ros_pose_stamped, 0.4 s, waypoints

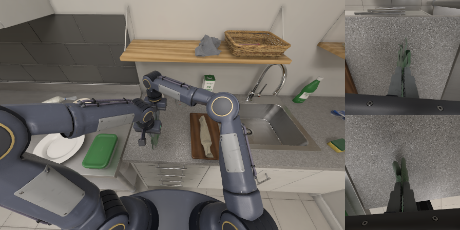R 506 116 168, -7 1 -100, -8 -100 0, 3. L 392 125 167, 21 -2 -98, 8 100 -1, 3. Base. Head 3 48. Camera 52 5 694, 67 3 -74, 5 -100 0
right_pose: {position: {x: 0.5064, y: 0.1157, z: 0.1675}, orientation: {x: -0.998, y: 0.041, z: 0.036, w: 0.002}}
right_gripper: {position: 0.0025}
left_pose: {position: {x: 0.3919, y: 0.1245, z: 0.1668}, orientation: {x: 0.038, y: 0.993, z: -0.007, w: 0.107}}
left_gripper: {position: 0.0028}
base: {forward: 0.0000, left: 0.0000, turn_left: 0.000}
head: {pan: 0.052, tilt: 0.835}

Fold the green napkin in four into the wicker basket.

right_pose: {position: {x: 0.5068, y: 0.1155, z: 0.1876}, orientation: {x: -0.999, y: 0.040, z: 0.035, w: 0.001}}
right_gripper: {position: 0.0001}
left_pose: {position: {x: 0.3914, y: 0.1246, z: 0.1875}, orientation: {x: 0.037, y: 0.993, z: -0.004, w: 0.111}}
left_gripper: {position: 0.0014}
base: {forward: 0.0000, left: -0.0002, turn_left: 0.000}
